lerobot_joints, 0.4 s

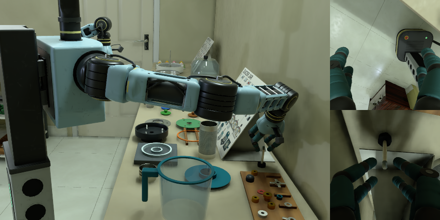R joints 82 49 -90 64 -71 66 34, 612 -281 78, 19 40 -90, -91 42 0, 25, tips 19 -20 131, 19 21 131, -19 21 131, -19 -21 131. L joints 134 105 -108 133 -81 115 -58, 293 388 218, 0 0 -100, 0 -100 0, 112, tips 19 66 131, 19 -66 131, -19 -66 131, -19 66 131. Torso joints 678. Base. Camera -199 -992 521, 48 82 -31, 87 -50 2
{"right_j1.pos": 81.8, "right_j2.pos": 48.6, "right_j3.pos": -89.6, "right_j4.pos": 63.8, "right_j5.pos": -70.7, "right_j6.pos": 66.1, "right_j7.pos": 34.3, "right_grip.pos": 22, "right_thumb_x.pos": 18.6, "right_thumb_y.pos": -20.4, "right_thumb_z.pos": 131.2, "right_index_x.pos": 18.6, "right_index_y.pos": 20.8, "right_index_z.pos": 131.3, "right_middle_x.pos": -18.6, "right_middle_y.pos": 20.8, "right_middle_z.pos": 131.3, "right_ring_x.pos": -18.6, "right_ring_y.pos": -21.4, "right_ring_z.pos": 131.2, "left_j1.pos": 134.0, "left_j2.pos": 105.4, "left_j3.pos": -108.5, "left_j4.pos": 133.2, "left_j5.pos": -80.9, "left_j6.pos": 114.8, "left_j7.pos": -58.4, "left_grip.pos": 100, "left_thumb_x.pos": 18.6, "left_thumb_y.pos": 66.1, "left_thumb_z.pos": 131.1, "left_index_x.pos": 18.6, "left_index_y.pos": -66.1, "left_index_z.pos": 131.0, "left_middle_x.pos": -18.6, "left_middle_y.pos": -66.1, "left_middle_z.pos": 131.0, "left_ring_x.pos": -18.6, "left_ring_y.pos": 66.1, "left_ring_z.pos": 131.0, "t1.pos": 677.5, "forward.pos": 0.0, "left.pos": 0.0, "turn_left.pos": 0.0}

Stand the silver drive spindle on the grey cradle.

{"right_j1.pos": 81.8, "right_j2.pos": 48.6, "right_j3.pos": -89.6, "right_j4.pos": 63.9, "right_j5.pos": -70.7, "right_j6.pos": 66.1, "right_j7.pos": 34.3, "right_grip.pos": 8, "right_thumb_x.pos": 18.6, "right_thumb_y.pos": -12.4, "right_thumb_z.pos": 131.2, "right_index_x.pos": 18.6, "right_index_y.pos": 11.5, "right_index_z.pos": 131.3, "right_middle_x.pos": -18.6, "right_middle_y.pos": 11.5, "right_middle_z.pos": 131.3, "right_ring_x.pos": -18.6, "right_ring_y.pos": -13.4, "right_ring_z.pos": 131.1, "left_j1.pos": 134.0, "left_j2.pos": 105.4, "left_j3.pos": -108.5, "left_j4.pos": 133.2, "left_j5.pos": -80.9, "left_j6.pos": 114.8, "left_j7.pos": -58.4, "left_grip.pos": 100, "left_thumb_x.pos": 18.6, "left_thumb_y.pos": 66.1, "left_thumb_z.pos": 131.0, "left_index_x.pos": 18.6, "left_index_y.pos": -66.1, "left_index_z.pos": 131.0, "left_middle_x.pos": -18.6, "left_middle_y.pos": -66.1, "left_middle_z.pos": 131.0, "left_ring_x.pos": -18.6, "left_ring_y.pos": 66.1, "left_ring_z.pos": 131.0, "t1.pos": 677.5, "forward.pos": 0.1, "left.pos": -0.1, "turn_left.pos": 0.0}
